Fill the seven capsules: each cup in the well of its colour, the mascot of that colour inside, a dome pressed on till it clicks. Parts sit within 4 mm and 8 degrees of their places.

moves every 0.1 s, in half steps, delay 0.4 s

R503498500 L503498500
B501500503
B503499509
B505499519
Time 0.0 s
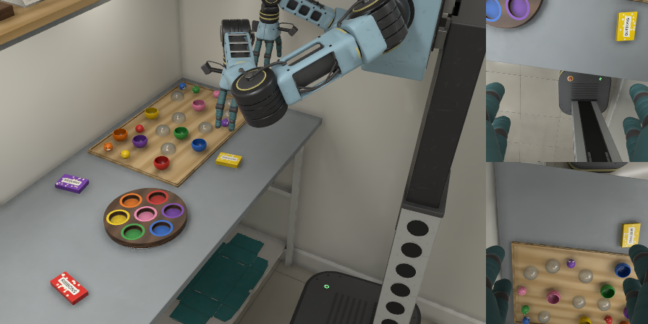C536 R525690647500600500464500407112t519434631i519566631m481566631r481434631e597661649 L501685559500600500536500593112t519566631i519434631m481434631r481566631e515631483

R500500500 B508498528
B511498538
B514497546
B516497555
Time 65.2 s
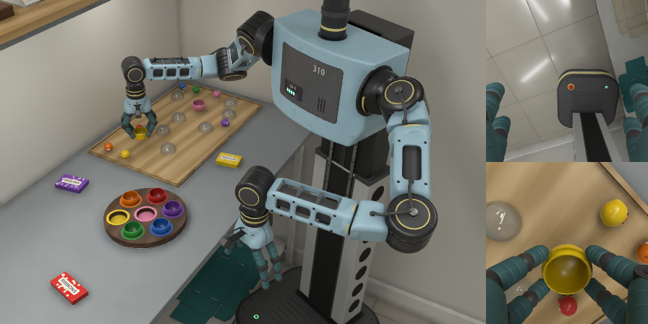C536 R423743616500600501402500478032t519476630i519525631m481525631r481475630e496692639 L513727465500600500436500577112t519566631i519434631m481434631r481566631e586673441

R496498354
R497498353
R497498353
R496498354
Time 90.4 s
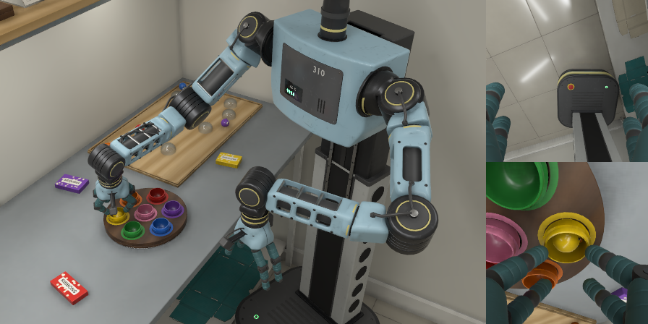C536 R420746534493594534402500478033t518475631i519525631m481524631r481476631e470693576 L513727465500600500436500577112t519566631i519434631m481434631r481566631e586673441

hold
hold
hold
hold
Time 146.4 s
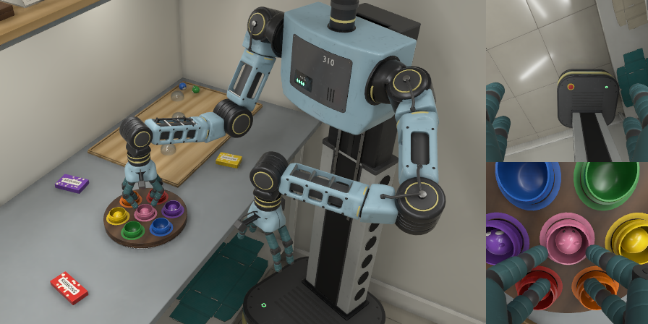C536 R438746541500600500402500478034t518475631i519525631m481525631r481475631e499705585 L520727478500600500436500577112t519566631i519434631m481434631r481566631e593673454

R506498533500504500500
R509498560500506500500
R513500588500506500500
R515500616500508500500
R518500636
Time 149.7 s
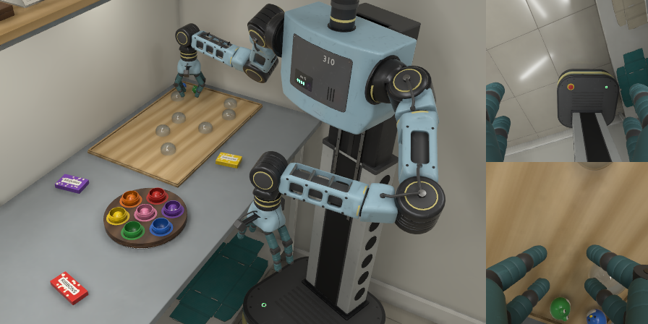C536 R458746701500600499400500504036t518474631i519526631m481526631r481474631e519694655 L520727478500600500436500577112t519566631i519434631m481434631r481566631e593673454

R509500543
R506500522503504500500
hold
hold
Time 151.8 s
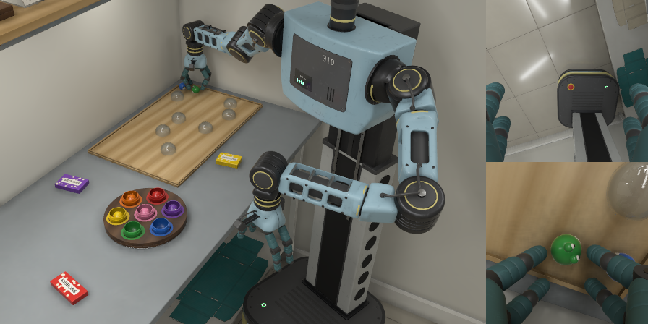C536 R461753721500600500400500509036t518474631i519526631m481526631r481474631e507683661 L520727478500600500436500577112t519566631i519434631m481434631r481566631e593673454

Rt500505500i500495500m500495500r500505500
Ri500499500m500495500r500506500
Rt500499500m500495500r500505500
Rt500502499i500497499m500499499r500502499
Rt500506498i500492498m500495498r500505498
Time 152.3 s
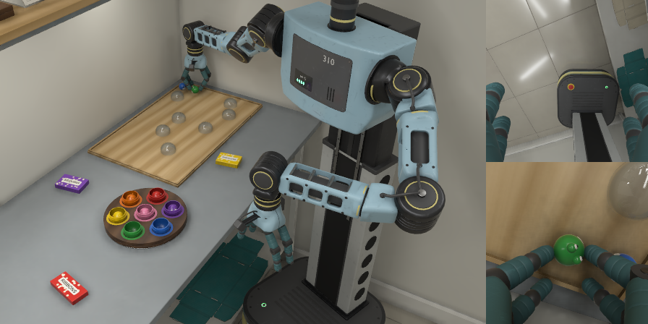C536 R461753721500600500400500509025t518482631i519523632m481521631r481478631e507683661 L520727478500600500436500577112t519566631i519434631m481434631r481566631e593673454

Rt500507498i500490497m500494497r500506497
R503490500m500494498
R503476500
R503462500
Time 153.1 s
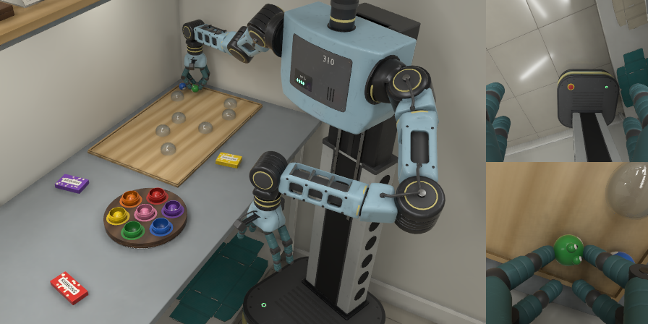C536 R461751721500600500400500509023t518482631i519522631m481512629r481488628e508684661 L520727478500600500436500577112t519566631i519434631m481434631r481566631e593673454

R492486428500486500500
R488494400500486500500
R484496378500486500500
R480500360499486502500
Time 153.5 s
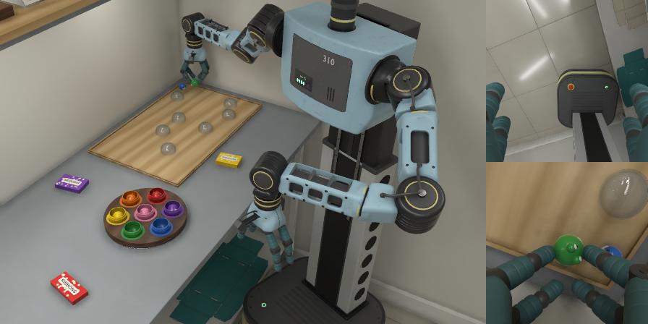C536 R461744718500600500400500506023t518482631i519522631m481512629r481488628e512685661 L520727478500600500436500577112t519566631i519434631m481434631r481566631e593673454

R478500352497486500500
R478500349497486500500
R478500349497486500500
R479500347497486500500
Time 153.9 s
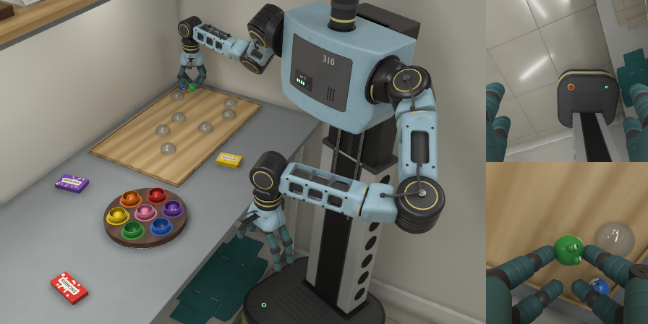C536 R459744704500600501400500499023t518482631i519522631m481512629r481488628e518691657 L520727478500600500436500577112t519566631i519434631m481434631r481566631e593673454

R479500347497484500500
R479498347497484500500e502534450
R478498349497484500500
R478498349497486500500
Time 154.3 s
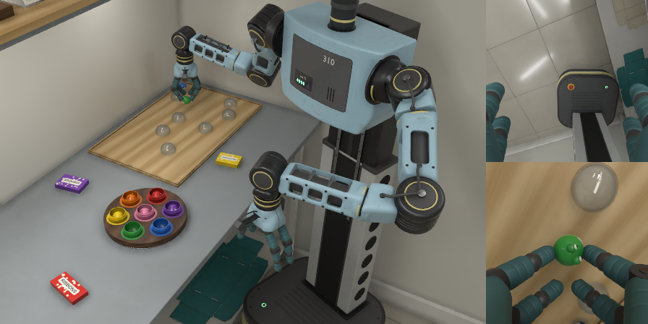C536 R455744681500600501400500492023t518482631i519522631m481512629r481488628e523699649 L520727478500600500436500577112t519566631i519434631m481434631r481566631e593673454

R478500349497486500500
R478500349497486500500
R478498349497486500500
R478498349497486500500
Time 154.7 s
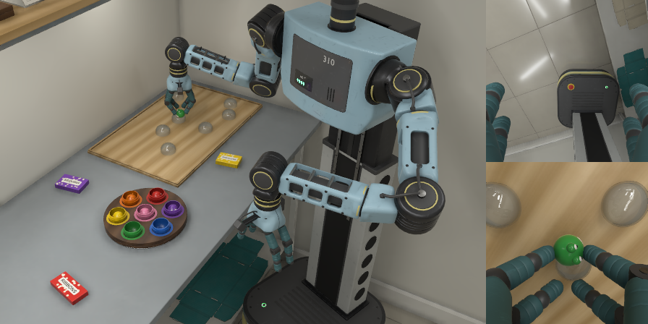C536 R452744658500600501401500484023t518482631i519522631m481512629r481488628e525704642 L520727478500600500436500577112t519566631i519434631m481434631r481566631e593673454

R478498349498486499500
R477500350498484499500
R477500350497484500500
R478498349499484502500
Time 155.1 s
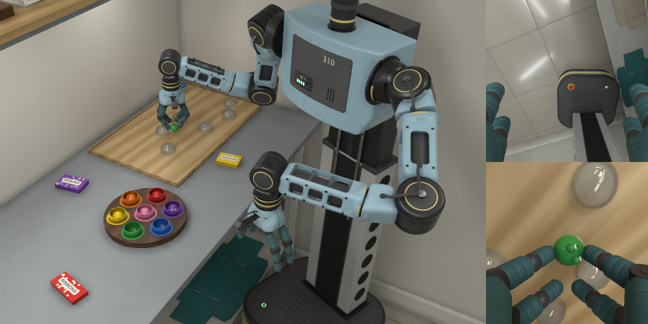C536 R448744635500600501403500476023t518482631i519522631m481512629r481488628e523708635 L520727478500600500436500577112t519566631i519434631m481434631r481566631e593673454

R478498349499486502500
R478498349499486502500
R477498350497486500500
R477498350497486500500
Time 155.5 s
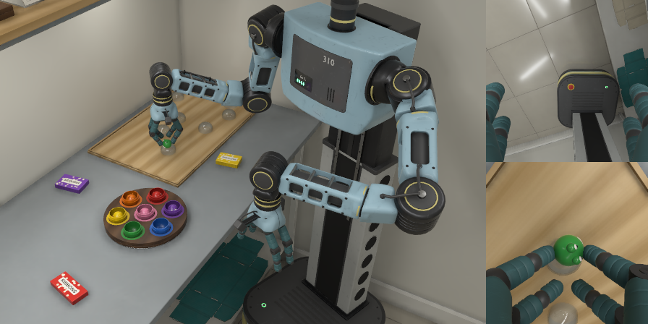C536 R445744611500600501405500468023t518482631i519522631m481512629r481488628e517710628 L520727478500600500436500577112t519566631i519434631m481434631r481566631e593673454

R477498350497486500500
R477498350499484502500
R477498350500484500500
R477498350499484502500
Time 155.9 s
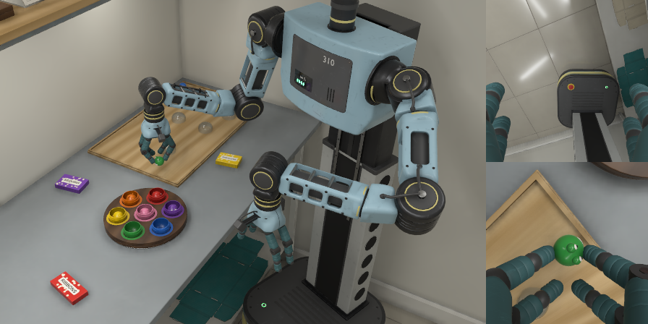C536 R441744585500600501408500461023t518482631i519522631m481512629r481488628e507711615 L520727478500600500436500577112t519566631i519434631m481434631r481566631e593673454

R477498350499486502500
R477498350499486502500
R479498350499486502500
R479498357499484502500
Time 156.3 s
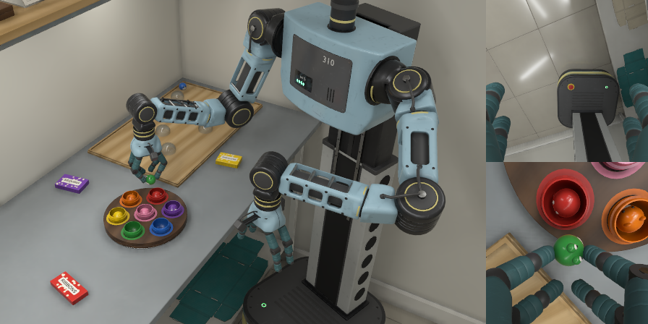C536 R437744565500600501411501454023t518482631i519522631m481512629r481488628e501710606 L520727478500600500436500577112t519566631i519434631m481434631r481566631e593673454

R481498368497484500500
R483498390497484500500
R486498416497486500500
R492498445499488502500
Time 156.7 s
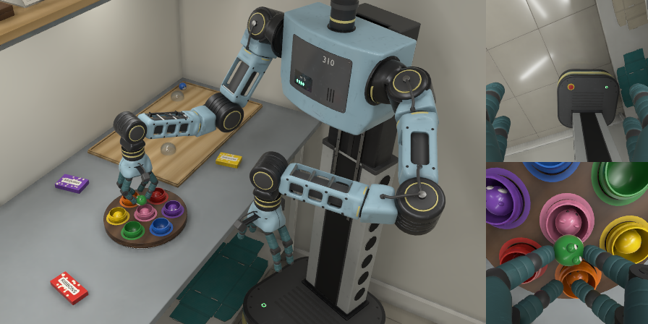C536 R433744538500600501415501447023t518482631i519522631m481512629r481488628e491702587 L520727478500600500436500577112t519566631i519434631m481434631r481566631e593673454

R497498470
hold
hold
hold
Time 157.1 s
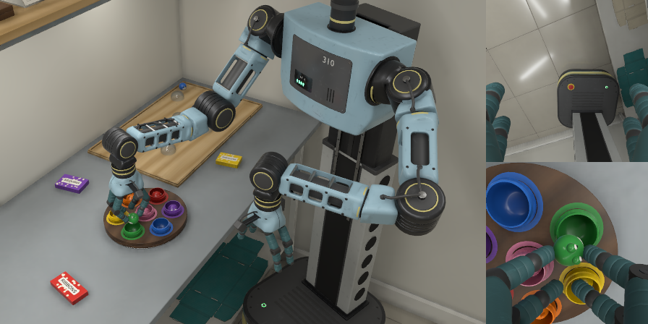C536 R431744523500600501420501440023t518482631i519522631m481512629r481488628e486694576 L520727478500600500436500577112t519566631i519434631m481434631r481566631e593673454

hold
hold
hold
R500500503
R499500504
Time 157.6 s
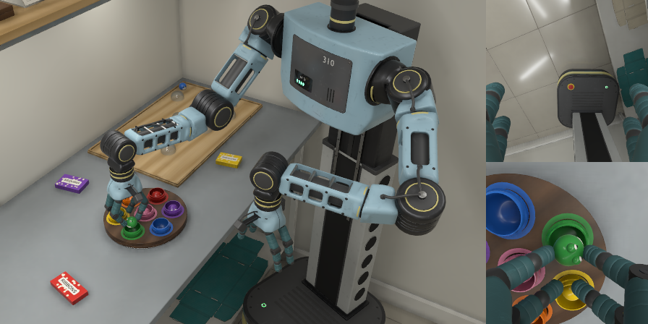C536 R431744521500600501421500439023t518482631i519522631m481512629r481488628e486693575 L520727478500600500436500577112t519566631i519434631m481434631r481566631e593673454

hold
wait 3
R506502499510500510500
R510506497523500519500
R512510494535500527500
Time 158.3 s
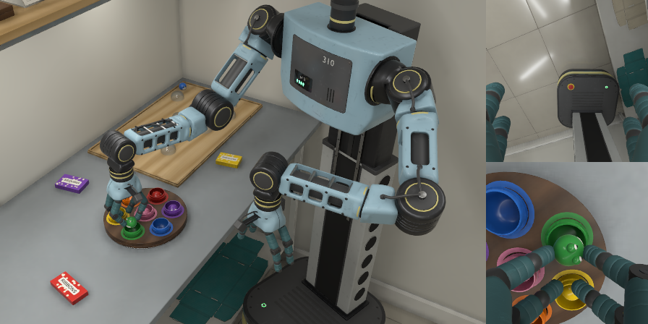C536 R431744521500600500421500439023t518482631i519522631m481512629r481488628e486693575 L520727478500600500436500577112t519566631i519434631m481434631r481566631e593673454

R513508492540500531500
R511504491540500531500
R509500494538500530500
R506498495528500523500
R503498500
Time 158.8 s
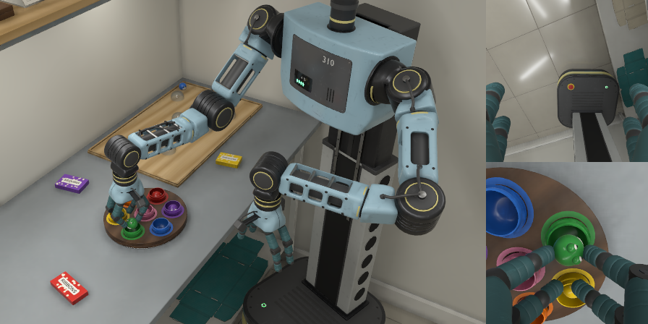C536 R431745521491599512421500439023t518482631i519522631m481512629r481488628e487692572 L520727478500600500436500577112t519566631i519434631m481434631r481566631e593673454

hold
hold
hold
hold
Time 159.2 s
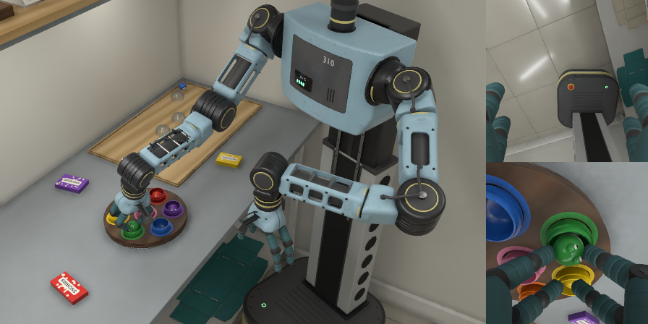C536 R432745520476592531421500439023t518482631i519522631m481512629r481488628e488688567 L520727478500600500436500577112t519566631i519434631m481434631r481566631e593673454

hold
Rt500503499i500495499
Rt500501500i500499500
Rt500498500i500502500m500502500r500498500
Rt500496500i500504500m500505500r500495500
Rt500494500i500506500m500509501r500491501
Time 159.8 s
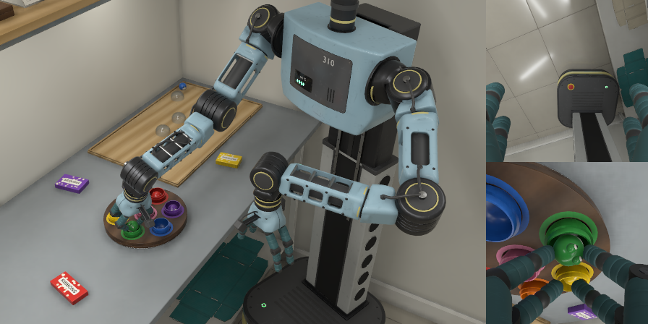C536 R432745520475591532421500439023t518482631i519522631m481512629r481488628e488688567 L520727478500600500436500577112t519566631i519434631m481434631r481566631e593673454

Ri500503500m500509502r500490502
Ri500500499m500508502r500492502
Ri500498500r500494502
R500498503493500495500t500499500m500504501
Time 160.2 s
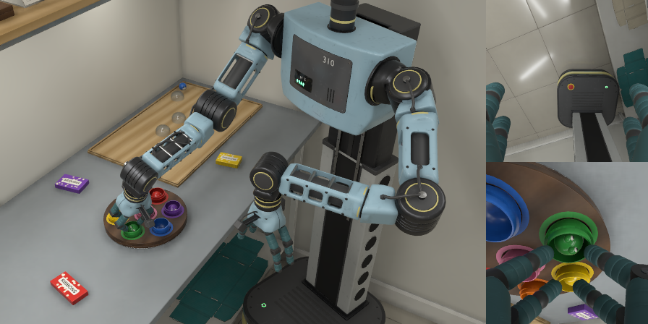C536 R432746520475591532421500439029t518480631i519524631m481514629r481486629e488688567 L520727478500600500436500577112t519566631i519434631m481434631r481566631e593673454

R498498506482500487500
R496500509470500476500
R493500513464500472500r500499500
R491500513460500469500
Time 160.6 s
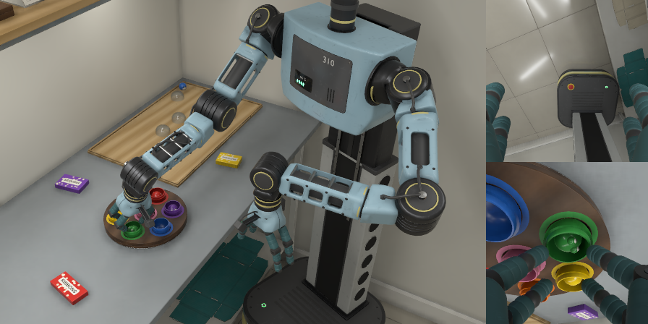C536 R432746520475591532421500439034t518476631i519526631m481523631r481477631e488688567 L520727478500600500436500577112t519566631i519434631m481434631r481566631e593673454

R491498513458500470500
R493498510464500474500
hold
R499498504489500492500
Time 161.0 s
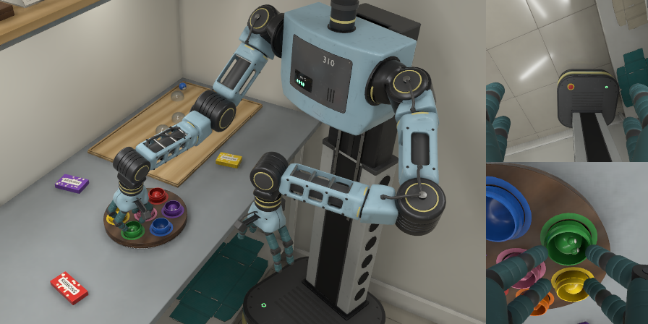C536 R432746521488598516421500439034t518475631i519525631m481525631r481476631e487692572 L520727478500600500436500577112t519566631i519434631m481434631r481566631e593673454

hold
hold
R500500503
hold
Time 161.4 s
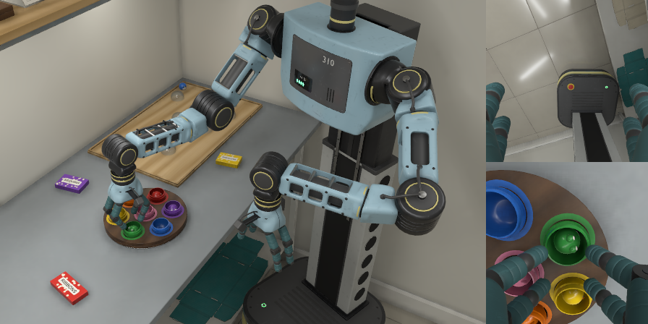C536 R431746521499600501421500439034t518475631i519525631m481525631r481475631e486693575 L520727478500600500436500577112t519566631i519434631m481434631r481566631e593673454

hold
R503498517t500499500i500501500m500501500r500499500
R503498534
R506498563
R508498589m500501500
R509500617
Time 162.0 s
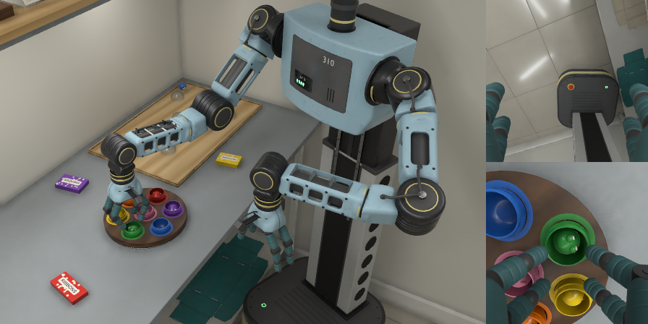C536 R431746522500600500421500439034t518475631i519525631m481525631r481475631e486693576 L520727478500600500436500577112t519566631i519434631m481434631r481566631e593673454

R512500639
R513500650
R513500654
R512498656
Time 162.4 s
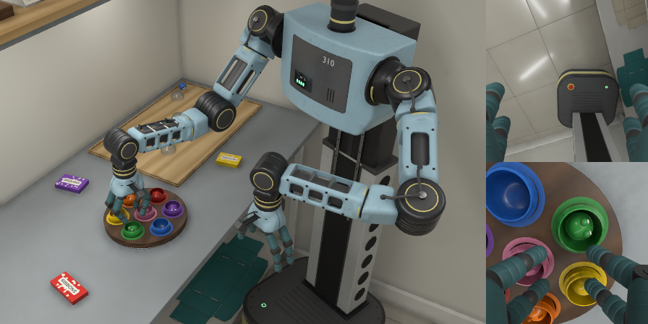C536 R431746531500600500421500439035t518474631i519526631m481525631r481474631e489700584 L520727478500600500436500577112t519566631i519434631m481434631r481566631e593673454

R512498656
R513498657
R514500655e541510591
R514500655e542504586
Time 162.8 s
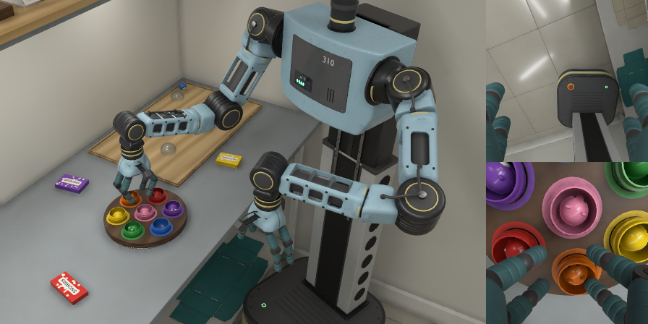C536 R433746550499600499421499439035t518474631i519526631m481526631r481474631e493706597 L520727478500600500436500577112t519566631i519434631m481434631r481566631e593673454

R513500654e542500582
R512498656
R512498656
R512498656
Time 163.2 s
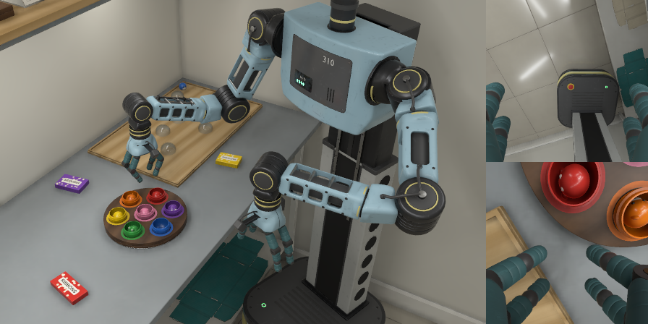C536 R434746574499600499421499439035t518474631i519526631m481526631r481474631e499709612 L520727478500600500436500577112t519566631i519434631m481434631r481566631e593673454

R513500654
R513498654
R514498655
R513498654
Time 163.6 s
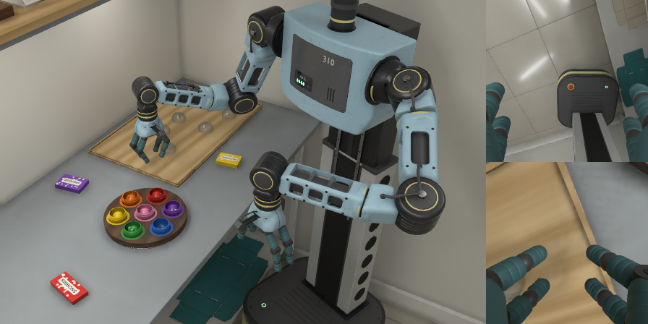C536 R436746598500600499421499439035t518474631i519526631m481526631r481474631e505709625 L520727478500600500436500577112t519566631i519434631m481434631r481566631e593673454

R513498654
R514498653508500506500
R514496653515500510500
R517496652520500514500
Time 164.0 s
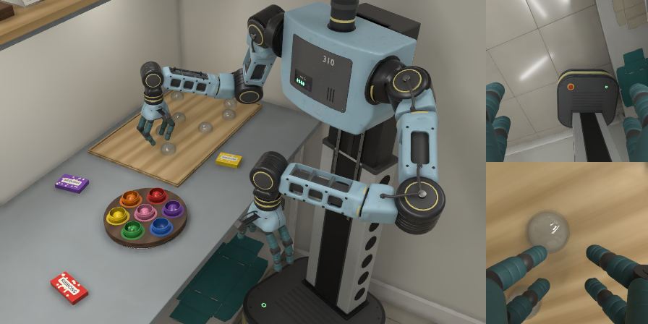C536 R437746622500600499421499439035t518474631i519526631m481526631r481474631e511706636 L520727478500600500436500577112t519566631i519434631m481434631r481566631e593673454

R517496652521500515500
R517496652521500515500
R517496652521500515500
R515494651523500516500
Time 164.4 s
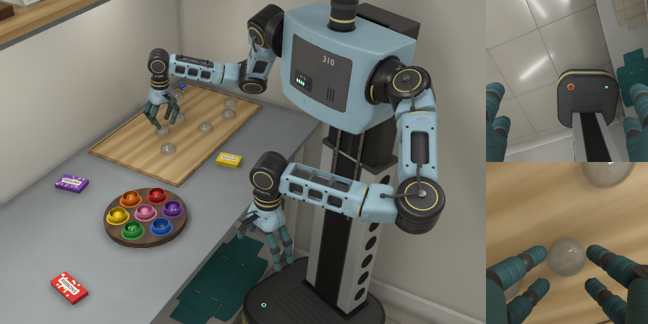C536 R439746646498600502421499439035t518474631i519526631m481526631r481474631e516702644 L520727478500600500436500577112t519566631i519434631m481434631r481566631e593673454

R516496649523500516500
R518496650523502516500
R518496650523502516500
R518496650523502516500
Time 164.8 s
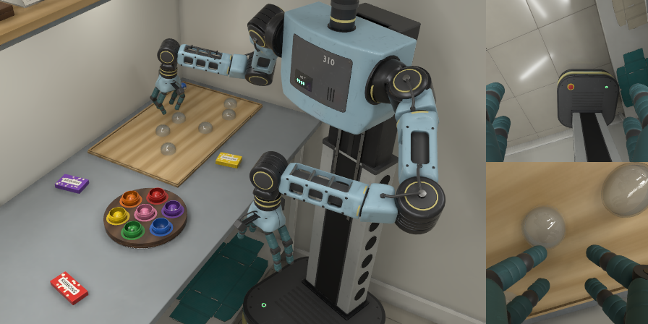C536 R441745673489599513421499439035t518474631i519526631m481526631r481474631e522697652 L520727478500600500436500577112t519566631i519434631m481434631r481566631e593673454

R517496648523500516500
R516498639
R514498625
R511500601
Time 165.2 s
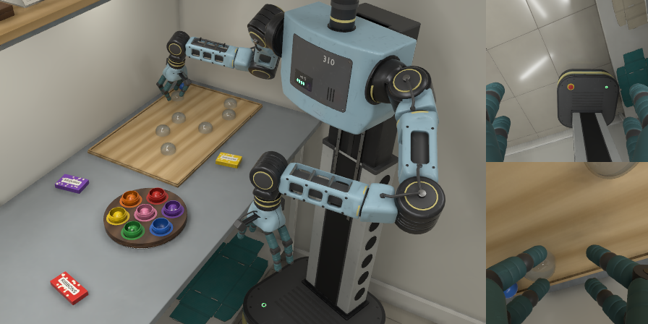C536 R442745693482596522421499439035t518474631i519526631m481526631r481474631e524694655 L520727478500600500436500577112t519566631i519434631m481434631r481566631e593673454

R508500575
R507500545504502501500
hold
hold
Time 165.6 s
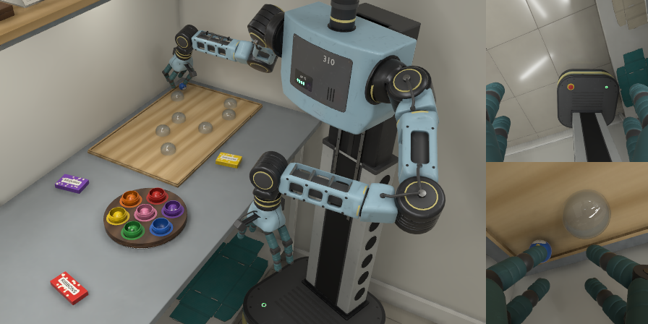C536 R444744715475592530421499439035t518474631i519526631m481526631r481474631e522690658 L520727478500600500436500577112t519566631i519434631m481434631r481566631e593673454

hold
R503498500500500500500
hold
hold
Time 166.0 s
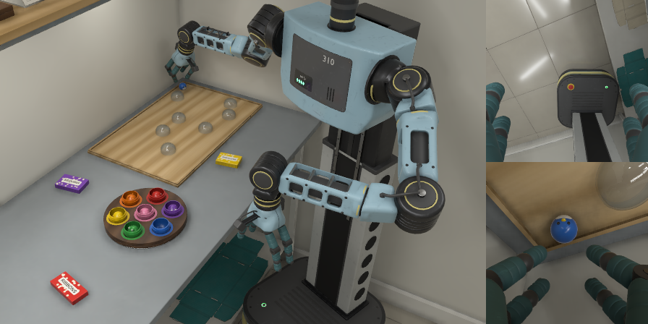C536 R445744725475591532421500439035t518474631i519526631m481526631r481474631e518687661 L520727478500600500436500577112t519566631i519434631m481434631r481566631e593673454

R503516500
R503532500
R503540500
R503536500
R503524500
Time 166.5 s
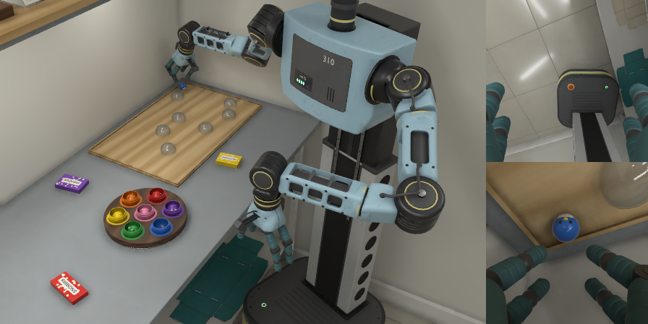C536 R445745725475591532421500439035t518474631i519526631m481526631r481474631e518687661 L520727478500600500436500577112t519566631i519434631m481434631r481566631e593673454

hold
hold
hold
hold
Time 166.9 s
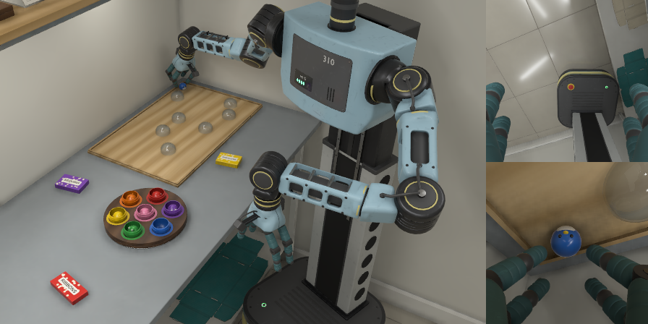C536 R445751725475591532421500439035t518474631i519526631m481526631r481474631e517688660 L520727478500600500436500577112t519566631i519434631m481434631r481566631e593673454

hold
hold
R502496497
hold
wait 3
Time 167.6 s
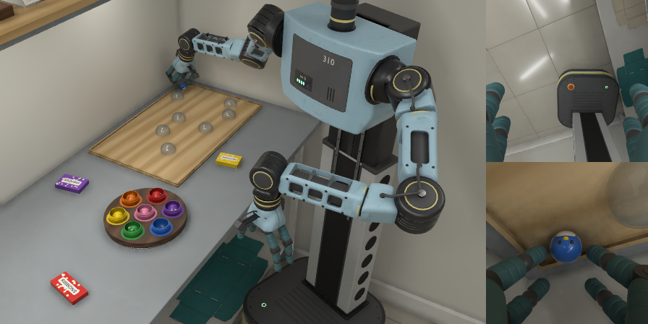C536 R445751725475591532421500439035t518474631i519526631m481526631r481474631e517689660 L520727478500600500436500577112t519566631i519434631m481434631r481566631e593673454

Rt500510500i500495500m500490500r500505500
hold
Rt500505500i500495500m500495500r500505500
Rt500504500i500494500m500495500r500505500
Rt500499500i500499500r500505500
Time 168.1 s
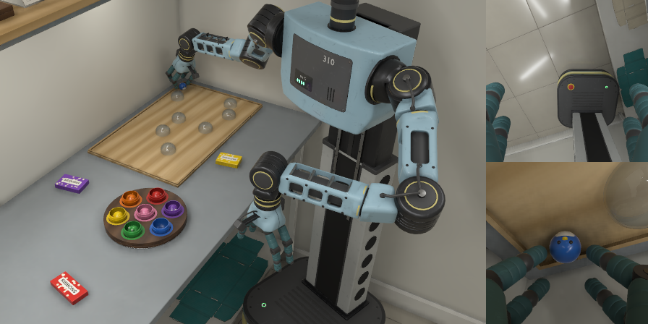C536 R445751725475591532421500439033t518476631i519525631m481525631r481475631e517689660 L520727478500600500436500577112t519566631i519434631m481434631r481566631e593673454

Rt500502499i500497499m500499499r500501499
Rt500505498i500493497m500495498r500505498
Rt500507498i500490497m500493498r500506498
R503490500m500494498r500506498
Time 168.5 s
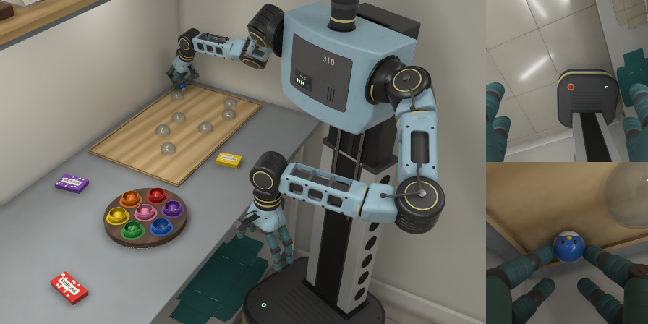C536 R445751725475591532421500439024t518481632i519522632m481517631r481481631e517689660 L520727478500600500436500577112t519566631i519434631m481434631r481566631e593673454

R503476500
R503460500
R503448500
R503448492500502500500
